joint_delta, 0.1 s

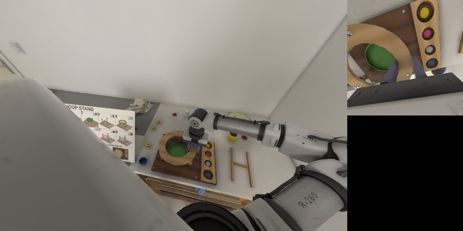R joints 36 104 -98 131 95 -76 72, 560 169 103, 1 -2 -100, 36 -93 2, 37. Torso joints 652. Base. Camera 236 51 649, 58 45 -68, 61 -79 0

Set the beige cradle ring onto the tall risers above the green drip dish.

R499495492499492504500463 B500500500
